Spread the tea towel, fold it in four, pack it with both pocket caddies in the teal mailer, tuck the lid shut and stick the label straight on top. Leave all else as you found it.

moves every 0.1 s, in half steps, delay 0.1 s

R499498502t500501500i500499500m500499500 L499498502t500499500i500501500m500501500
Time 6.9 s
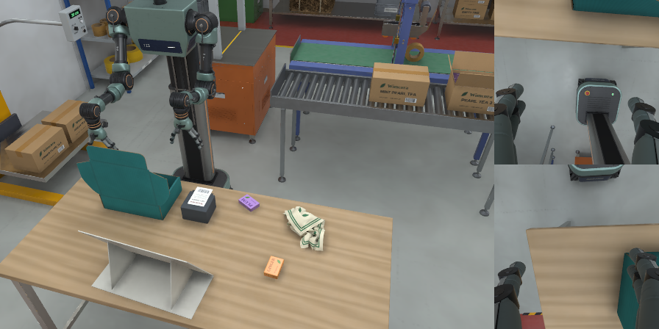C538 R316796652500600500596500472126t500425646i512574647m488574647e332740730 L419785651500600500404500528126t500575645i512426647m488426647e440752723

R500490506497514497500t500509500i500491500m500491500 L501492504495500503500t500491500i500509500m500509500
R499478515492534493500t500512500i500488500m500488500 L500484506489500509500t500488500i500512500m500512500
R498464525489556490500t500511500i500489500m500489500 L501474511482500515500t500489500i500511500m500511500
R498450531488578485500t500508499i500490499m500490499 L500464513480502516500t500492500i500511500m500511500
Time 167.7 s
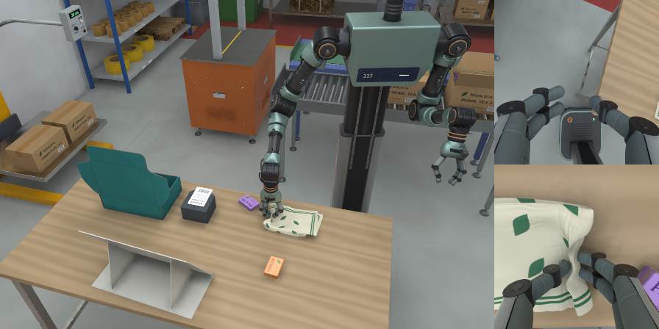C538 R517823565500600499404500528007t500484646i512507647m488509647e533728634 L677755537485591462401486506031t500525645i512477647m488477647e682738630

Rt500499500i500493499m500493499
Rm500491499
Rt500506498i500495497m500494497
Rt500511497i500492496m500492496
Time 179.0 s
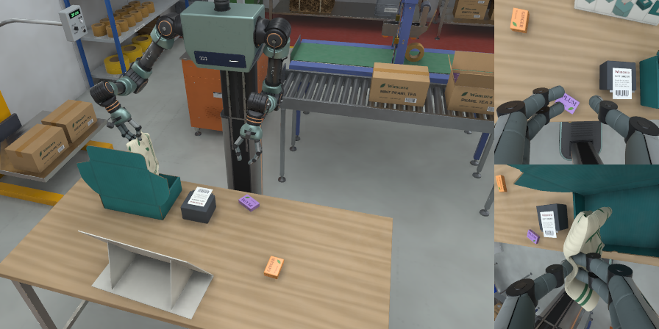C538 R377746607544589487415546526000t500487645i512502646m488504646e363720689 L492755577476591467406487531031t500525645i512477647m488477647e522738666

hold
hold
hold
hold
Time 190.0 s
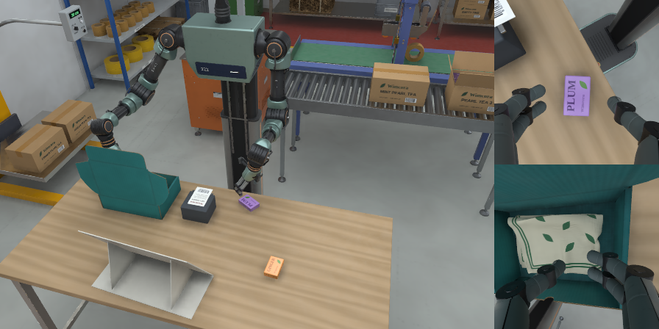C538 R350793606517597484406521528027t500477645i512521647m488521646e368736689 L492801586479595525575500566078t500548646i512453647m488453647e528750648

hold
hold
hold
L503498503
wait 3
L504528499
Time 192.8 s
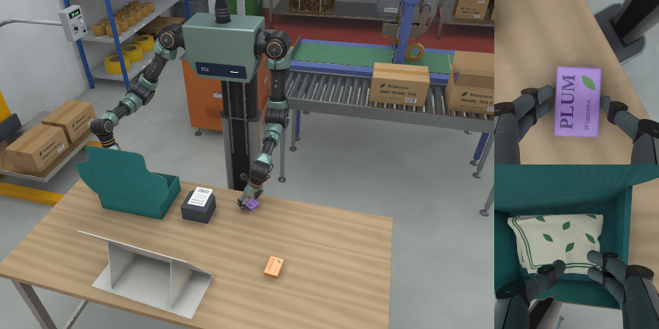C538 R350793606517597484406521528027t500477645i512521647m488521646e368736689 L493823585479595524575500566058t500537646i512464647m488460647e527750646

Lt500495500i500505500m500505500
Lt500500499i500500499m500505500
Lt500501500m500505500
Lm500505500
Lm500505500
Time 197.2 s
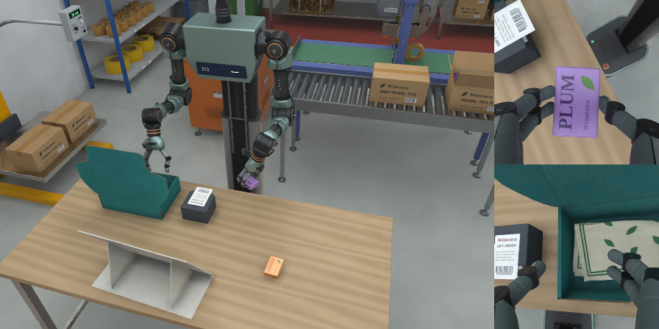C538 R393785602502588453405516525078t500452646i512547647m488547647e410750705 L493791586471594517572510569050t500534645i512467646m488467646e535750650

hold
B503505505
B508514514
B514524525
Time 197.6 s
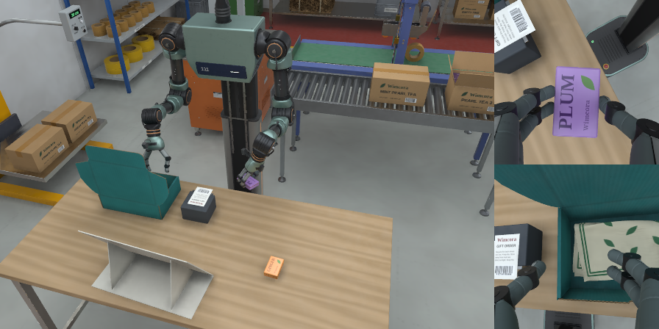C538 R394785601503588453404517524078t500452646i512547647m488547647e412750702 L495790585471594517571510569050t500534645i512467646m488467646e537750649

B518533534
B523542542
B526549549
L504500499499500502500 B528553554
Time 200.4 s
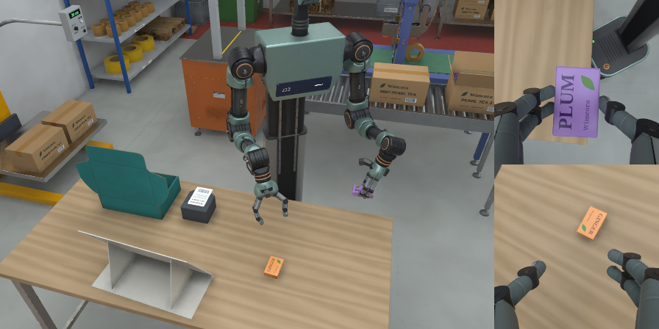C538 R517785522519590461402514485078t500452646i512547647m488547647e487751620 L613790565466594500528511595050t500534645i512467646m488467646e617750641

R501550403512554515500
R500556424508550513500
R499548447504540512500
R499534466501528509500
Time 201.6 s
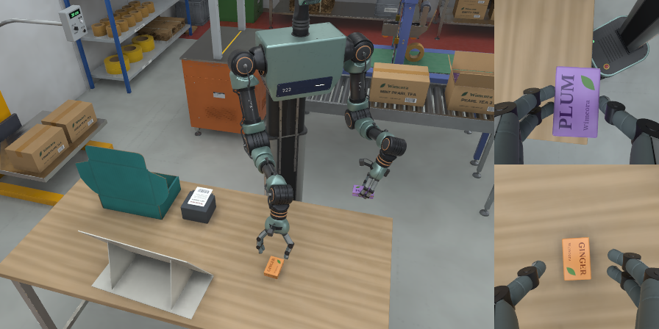C538 R516805497488595470407500537078t500452646i512547647m488547647e503746592 L613791564466594500528511595050t500534645i512467646m488467646e617750641

R497546503
R499538504
R499532502
R499530502
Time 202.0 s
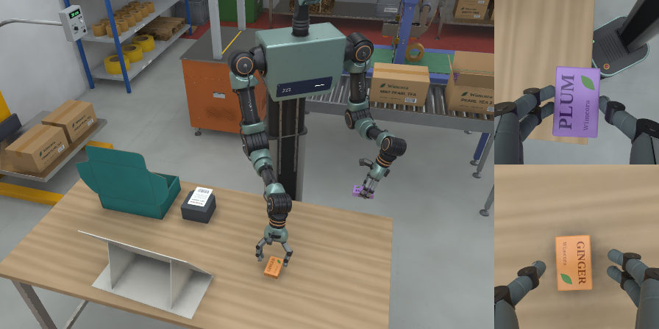C538 R516816497488595470407500536078t500452646i512547647m488547647e503745591 L613791564466594500528511595050t500534645i512467646m488467646e617750641

R499528502
R499526502
R497516501
hold
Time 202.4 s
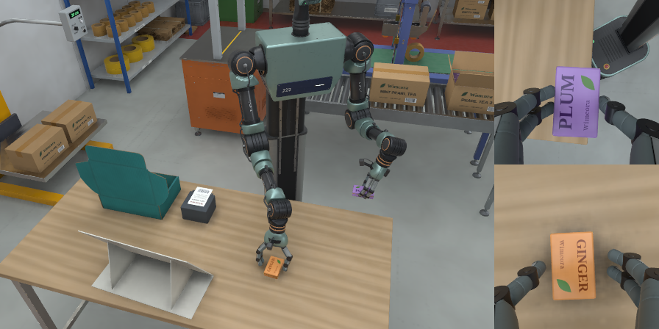C538 R516822497488595470407500536078t500452646i512547647m488547647e503745589 L613791564466594500528511595050t500534645i512467646m488467646e617750641

hold
hold
Rt500505500i500496500m500495500
Rt500506500
Rt500505500i500496500m500495500
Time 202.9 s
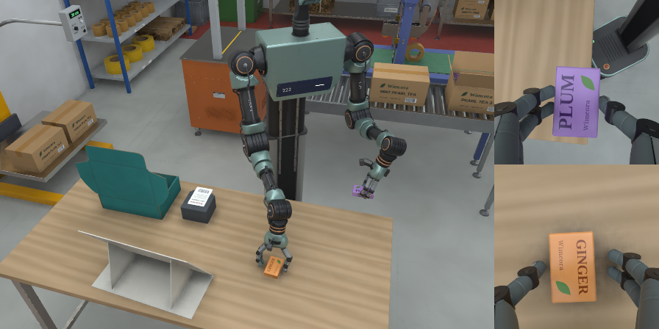C538 R515823497488595470407500536077t500453646i512547647m488546646e503745589 L613791564466594500528511595050t500534645i512467646m488467646e617750641

Rt500504500i500495500m500494501
Rt500504500
Rt500504500i500495500
Rt500505500i500495500m500495500
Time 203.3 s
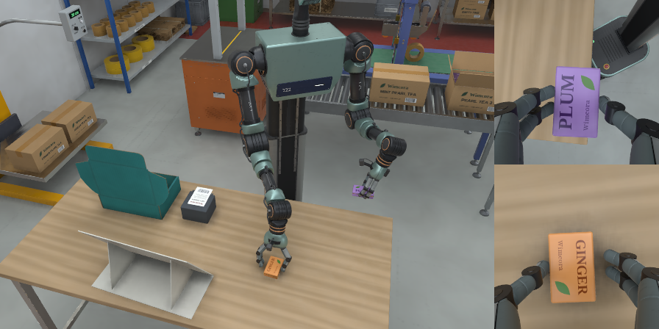C538 R515823497488595470407500536067t500459646i512541647m488545647e503745589 L613791564466594500528511595050t500534645i512467646m488467646e617750641

Rt500505500i500495500
R501500503t500505500i500495500
Rt500505500i500495500m500495500
Rt500505500i500495500m500495500
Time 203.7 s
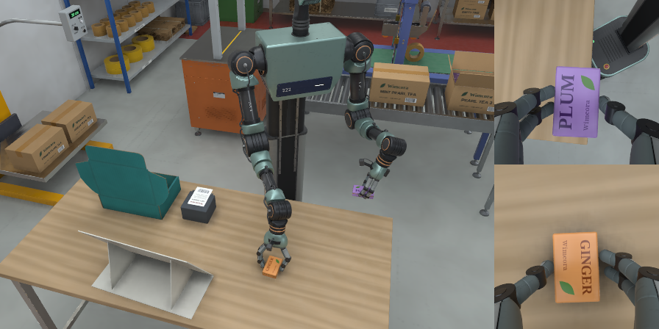C538 R515823497488595470407500536058t500464646i512535647m488543646e503745589 L613791564466594500528511595050t500534645i512467646m488467646e617750641

Rt500500499i500499500
Rm500495500
Rt500499500m500495500
Rm500495500
Rm500495500
Rm500495500
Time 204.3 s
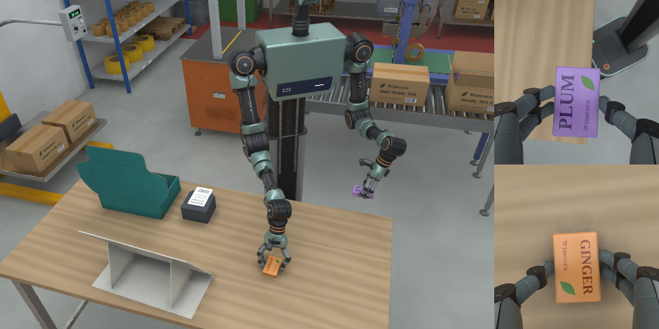C538 R515823497488595470407500536056t500464646i512535647m488538646e503745589 L613791564466594500528511595050t500534645i512467646m488467646e617750641

Rm500495500
Rm500495500
Rm500495500
Rm500495500
Rm500495500 Li500509498m500510499
Rm500500501
Rt500505499i500496499m500497500
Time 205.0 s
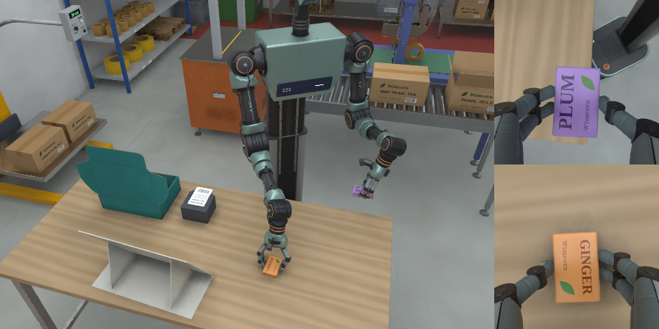C538 R515823497488595470407500536054t500464646i512535647m488534647e503745589 L613791564466594500528511595050t500534645i512467646m488467646e617750641

Rt500510498i500493498m500494499
Rt500512497i500491498m500491498
Rt500511498
Rt500511498i500490499m500490499
hold
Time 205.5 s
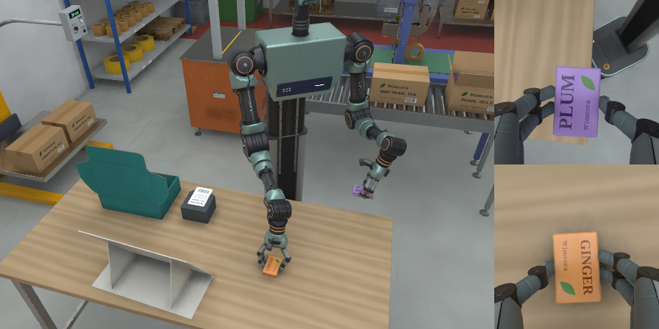C538 R515823497488595470407500536051t500466645i512534646m488534646e503745589 L613791564466594500528511595050t500534645i512467646m488467647e617750641

hold
R499496502
R501478503
R499458502
R500444506
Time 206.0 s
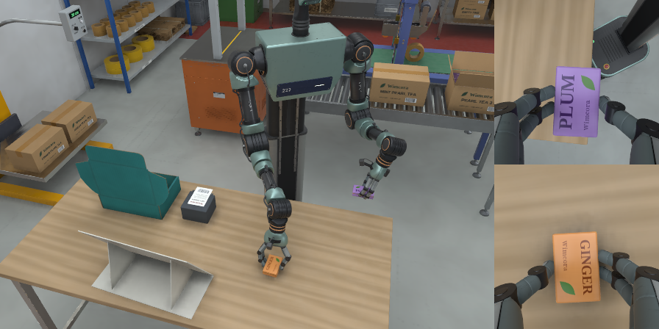C538 R515818497488595470407500536050t500466645i512533647m488533647e502745590 L613791564466594500528510595050t500534645i512467646m488467647e617750641

R497438514
R496430524
R495420532
R494420538
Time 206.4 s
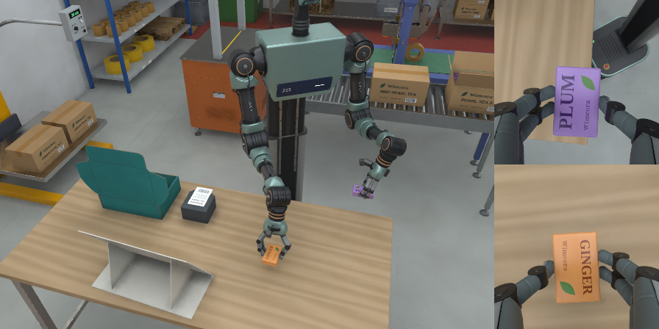C538 R515806501489595469407500536050t500466645i512533647m488533647e502747595 L613791564466594500528510595050t500534645i512467646m488467647e617750641

R492426537
R494442530
R496458520
R497478509
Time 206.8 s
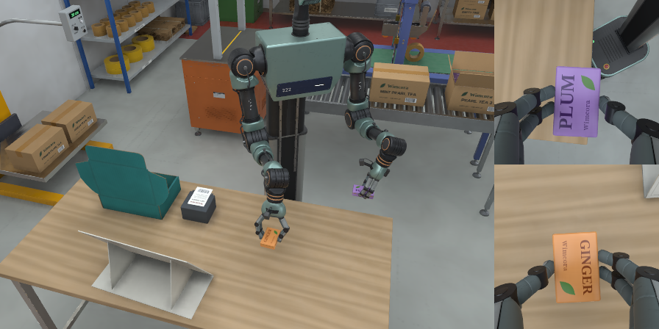C538 R514792507489594469407500536050t500466645i512533647m488533647e503748602 L613791564466594500528511595050t500534645i512467646m488467647e617750641

hold
hold
hold
hold
R497494528497506491500 L497494497500496500500
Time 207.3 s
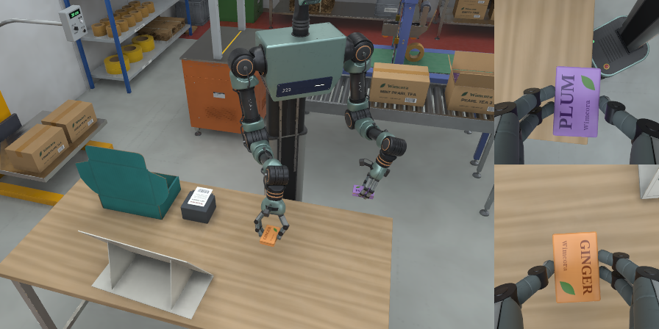C538 R514790508488595470407500536050t500466645i512533647m488533647e503749602 L613791564466594500528511595050t500534645i512467646m488467647e617750641

R493490559494510481500 L494490492502494501500
R488486587491516470500 L489486488502490501500
R486484605488520460500 L486484485502486501500
R484482615487520456500 L487482481502486501500
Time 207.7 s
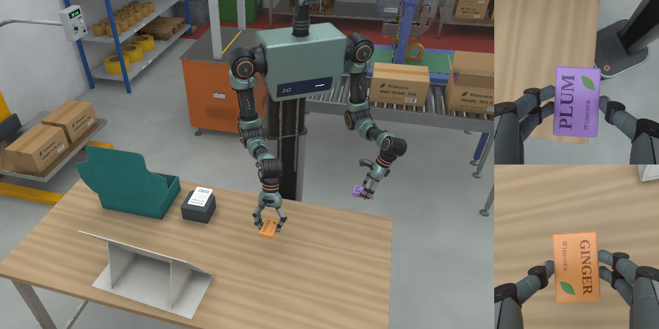C538 R513789518498594466410514542050t500466645i512533647m488533647e497751614 L612789562465594500524509597050t500534645i512467646m488467647e616750639

R485482613487520456500 L486482478502486501500
R486482611490522454500 L482482466503478503500
R489484602491520457500 L474484451505470504500
R495490564497512472500 L467494436509462505500
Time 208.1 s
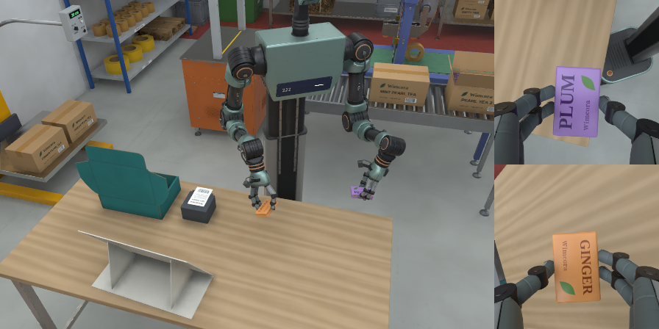C538 R510785542522587456428545553050t500466645i512533647m488533647e472744643 L609786557464593497512508599050t500534645i512467646m488467647e613750634

R499496523501506485500 L461506428509456505500
R500500500503502492500 L468514439507464504500
R501500498504502495500 L477514454505474504500
L490508480501486503500
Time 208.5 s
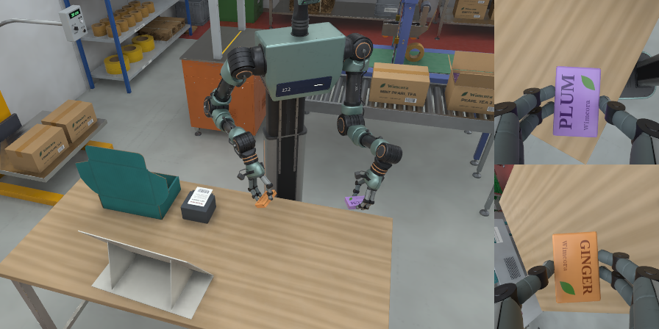C538 R510784550532583454439556556050t500466645i512533647m488533647e459736650 L601787543462592492483501599050t500534645i512467646m488467647e605748623

hold
R500498506
hold
L502498501500500500500
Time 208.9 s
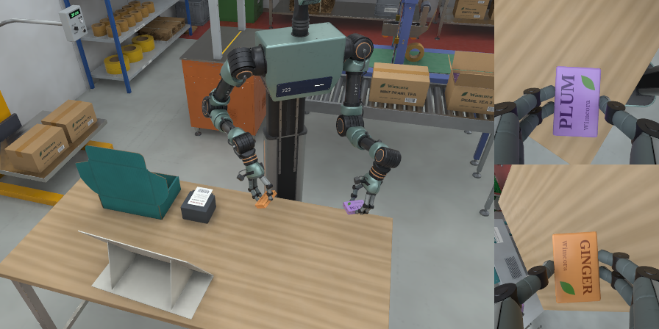C538 R510784550533583454440556557050t500466645i512533647m488533647e458736650 L600788540462592491477500597050t500534645i512467646m488467647e604747622

B499497498
B496491496
B493484493
B489478489
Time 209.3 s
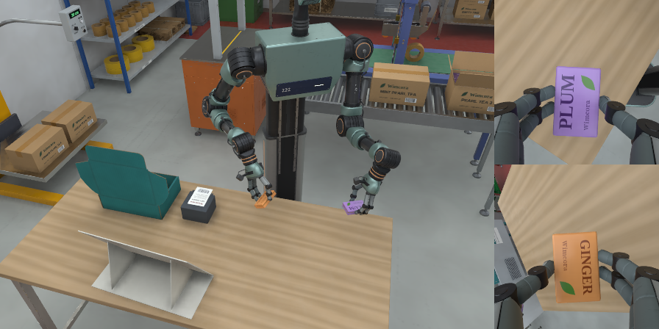C538 R508784550532583454440555558050t500466645i512533647m488533647e456736650 L598788539462592491477500597050t500534645i512467646m488467647e603747621

B486472486
B484466483
B482460481
B479456478
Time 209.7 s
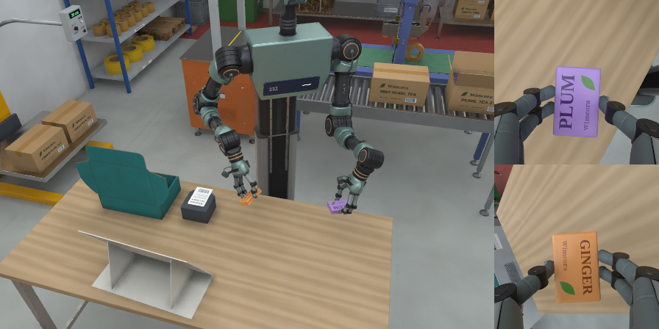C538 R492784555530583453442555560050t500466645i512533647m488533647e444736657 L581788541461592493481500598050t500534645i512467646m488467647e589747622

B476452476
B475448474
B473444472
B471441470
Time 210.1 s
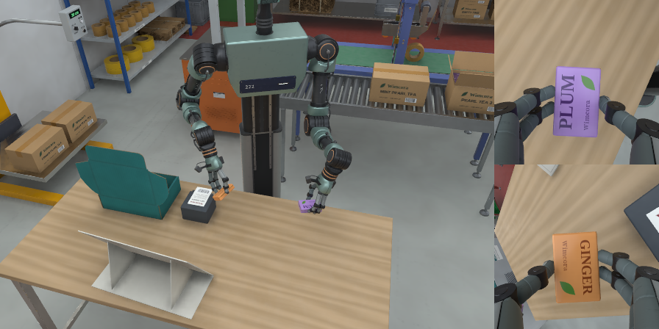C538 R463784564527583451447555564050t500466645i512533647m488533647e422736669 L551788543461592495489500599050t500534645i512467646m488467647e565747624

B469438468
B469437468
B468435467
B469436468
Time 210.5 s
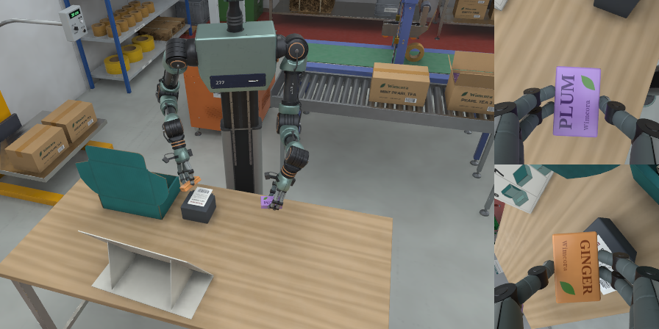C538 R426784580522583449453555569050t500466645i512533647m488533647e396736688 L512788551461592499498500600050t500534645i512467646m488467647e534747630

B467434466
B468436468
B469437468
B469437469
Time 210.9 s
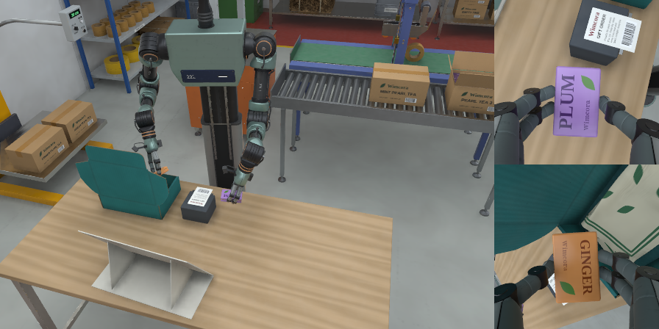C538 R390784600517583447460556573050t500466645i512533647m488533647e371736710 L472788562461592503508500600050t500534645i512467646m488467647e502747638

B471441470
B473444472
B474446473
B476451476
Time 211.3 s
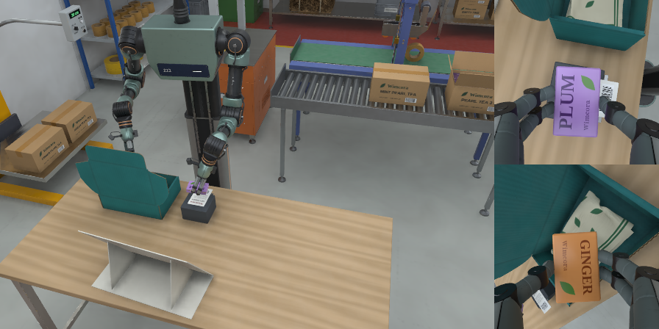C538 R358784621512583445467556576050t500466645i512533647m488533647e349736733 L436788576462592506517500599050t500534645i512467646m488467647e473747649

B479457478
B481461480
B485467483
B487472486
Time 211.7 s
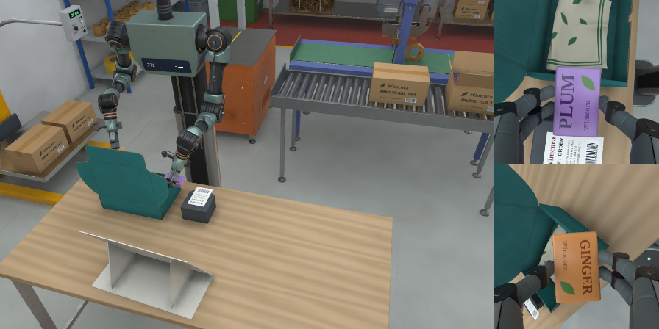C538 R333784641508583444473556579050t500466645i512533647m488533647e332736754 L408788590462592509524500597050t500534645i512467646m488467647e449747661

B490477489
B493484492
B495490495
hold
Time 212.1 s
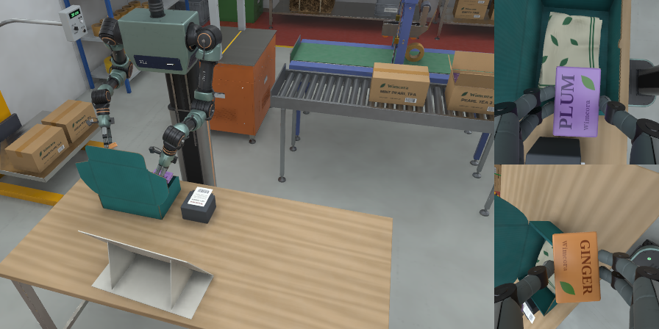C538 R324784649507583444475556579050t500466645i512533647m488533647e327736760 L398788596462592510527500596050t500534645i512467646m488467647e442747665

hold
hold
hold
hold
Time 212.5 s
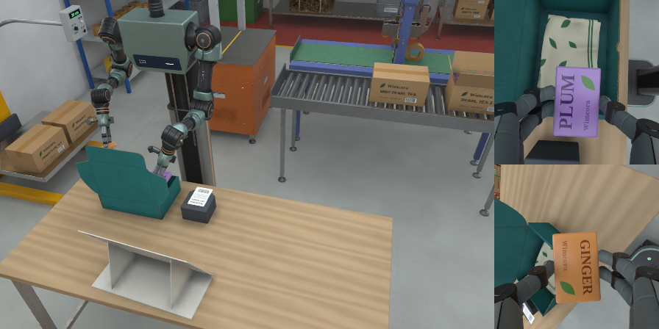C538 R324784650506583444475555579050t500466645i512533647m488533647e326736762 L397788597462592511527500596050t500534645i512467646m488467647e441747666

hold
hold
hold
hold
